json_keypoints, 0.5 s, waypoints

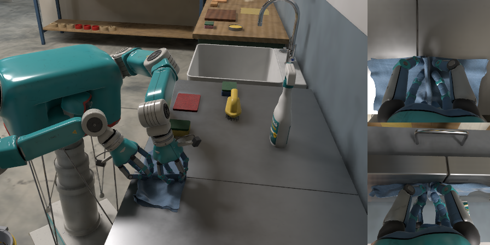R 573 41 17, 45 47 -76, -14 88 46, 12, tips 0 -10 123, 10 0 123, 0 15 124, -16 0 123. L 635 106 15, 21 21 -96, 98 0 21, 23, tips 0 19 123, 21 0 123, 0 -18 121, -18 0 122. Camera 1265 -362 653, -68 53 -50, 60 80 2
{"right": {"points": [519.7, -15.6, 108.3, 575.3, 26.6, 9.4, 570.8, 54.4, 23.8], "thumb": [0.0, -10.3, 123.0], "index": [10.3, 0.0, 122.9], "middle": [0.0, 14.7, 123.7], "ring": [-15.6, 0.0, 123.2]}, "left": {"points": [609.5, 81.5, 129.8, 655.8, 106.3, 19.7, 613.4, 106.2, 10.4], "thumb": [0.0, 18.5, 123.1], "index": [20.8, 0.0, 123.1], "middle": [0.0, -18.3, 121.5], "ring": [-17.6, 0.0, 121.8]}}

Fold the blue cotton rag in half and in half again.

{"right": {"points": [518.9, -18.5, 102.0, 573.2, 28.3, 5.2, 570.4, 45.9, 14.3], "thumb": [0.0, -8.3, 123.5], "index": [8.2, 0.0, 123.5], "middle": [0.0, 3.9, 123.4], "ring": [-5.8, 0.0, 123.5]}, "left": {"points": [605.6, 77.1, 125.5, 645.6, 102.0, 14.1, 615.3, 101.9, 7.5], "thumb": [0.0, 9.1, 123.1], "index": [11.9, 0.0, 123.2], "middle": [0.0, -14.1, 123.4], "ring": [-12.2, 0.0, 123.7]}}
